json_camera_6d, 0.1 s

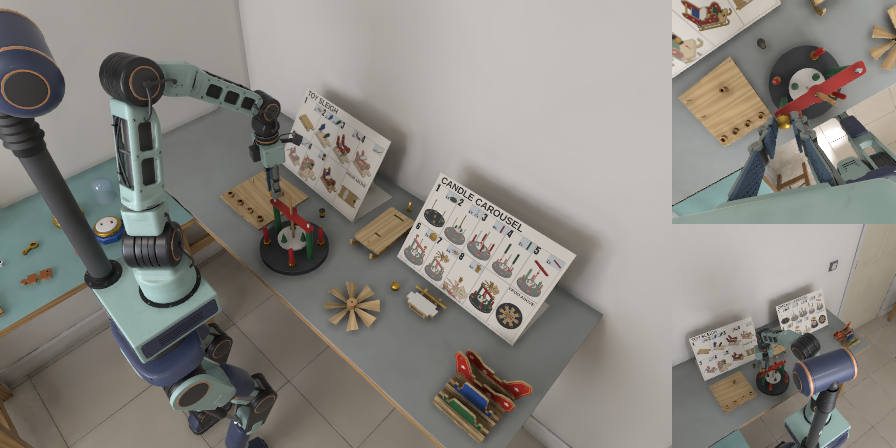R -184 -105 1385, 0 68 73, 46 65 -60, 25. Base. Camera 1148, 0 -69 -73
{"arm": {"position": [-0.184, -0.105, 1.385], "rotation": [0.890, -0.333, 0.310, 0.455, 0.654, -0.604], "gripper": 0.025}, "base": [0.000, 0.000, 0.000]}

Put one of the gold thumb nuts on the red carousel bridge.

{"arm": {"position": [-0.184, -0.104, 1.387], "rotation": [0.890, -0.329, 0.315, 0.455, 0.653, -0.606], "gripper": 0.017}, "base": [0.000, 0.000, 0.000]}
